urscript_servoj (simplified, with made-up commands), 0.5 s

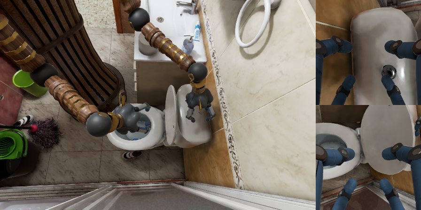R joints -6 11 8 104 36 -104 21, 642 -91 891, 14 59 -80, 98 -20 2, 75, tips 0 -48 178, 48 0 179, 0 47 179, -48 0 179. L joints 8 30 -23 73 10 -73 93, 871 145 830, 46 -9 -88, -19 -98 0, 88, tips 0 54 179, 53 0 179, 0 -53 179, -53 0 179. Torso joints 437. Camera 802 -290 1666, -15 36 -92, 79 61 10
right: servoj([-0.0996, 0.1955, 0.1472, 1.8123, 0.6251, -1.8113, 0.3582])
right: rq_move(157)
right: set_thumb([0.000, -0.048, 0.178])
right: set_index([0.048, 0.000, 0.179])
right: set_middle([0.000, 0.047, 0.179])
right: set_ring([-0.048, 0.000, 0.179])
left: servoj([0.1432, 0.5173, -0.3959, 1.2827, 0.1678, -1.2722, 1.6260])
left: rq_move(140)
left: set_thumb([0.000, 0.054, 0.179])
left: set_index([0.053, 0.000, 0.179])
left: set_middle([0.000, -0.053, 0.179])
left: set_ring([-0.053, 0.000, 0.179])
set_torso([0.437])

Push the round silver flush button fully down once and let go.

right: servoj([-0.0998, 0.1961, 0.1471, 1.8102, 0.6251, -1.8113, 0.3578])
right: rq_move(156)
right: set_thumb([0.000, -0.048, 0.179])
right: set_index([0.047, 0.000, 0.178])
right: set_middle([0.000, 0.047, 0.178])
right: set_ring([-0.047, 0.000, 0.178])
left: servoj([0.1465, 0.5038, -0.3991, 1.2740, 0.1649, -1.2511, 1.6241])
left: rq_move(141)
left: set_index([0.054, 0.000, 0.179])
left: set_middle([0.000, -0.054, 0.179])
left: set_ring([-0.054, 0.000, 0.179])
set_torso([0.435])
